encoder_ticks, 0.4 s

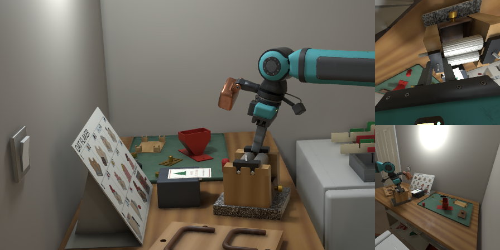R joints 28 -20 110 3 76 -13, 457 -198 147, 25 -7 -97, 27 96 0, 25. Base. Camera 556 1390 616, 5 -97 -25, -100 -4 -5
2369,1818,3296,2085,2910,1904,25,0,0,2048

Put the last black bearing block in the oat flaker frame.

2370,1818,3296,2088,2911,1903,38,0,0,2048
